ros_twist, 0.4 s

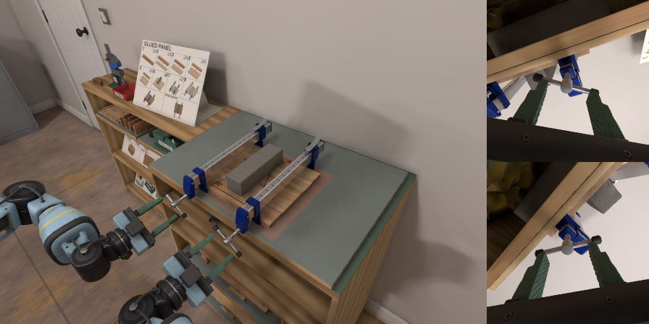R 628 -101 41, 100 1 0, -1 84 55, 53. L 622 101 41, 100 -1 -1, 1 85 53, 53. Base. Camera 387 -444 612, 56 56 -61, 67 -74 -6

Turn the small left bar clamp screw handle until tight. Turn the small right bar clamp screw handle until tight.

right_twist: {linear: {x: 0.031, y: 0.003, z: -0.002}, angular: {x: -2.18, y: -0.02, z: -0.01}}
right_gripper: {position: 0.053}
left_twist: {linear: {x: 0.032, y: 0.004, z: 0.000}, angular: {x: -2.18, y: 0.01, z: 0.00}}
left_gripper: {position: 0.053}
cmd_vel: {linear: {x: 0.000, y: 0.000}, angular: {z: 0.000}}
